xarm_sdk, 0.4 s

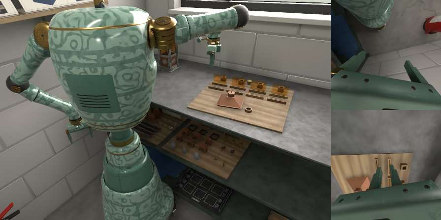R 445 -440 1003, -1 0 -100, 98 -20 -1, 22. L 131 324 646, 1 1 -100, -56 83 0, 110. Base. Camera -817 -393 1497, 82 16 -54, 16 -99 -6
right.set_servo_cartesian([444.8, -439.9, 1002.7, -179.6, 0.1, 78.5])
right.set_gripper_position(171)
left.set_servo_cartesian([131.0, 324.1, 646.4, 179.7, 0.6, -146.1])
left.set_gripper_position(850)
base.move(0.0, 0.0, 0.0)

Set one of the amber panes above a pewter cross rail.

right.set_servo_cartesian([439.9, -492.8, 979.1, -180.1, 0.3, 67.7])
left.set_servo_cartesian([131.2, 324.2, 646.1, 179.7, 0.5, -146.1])
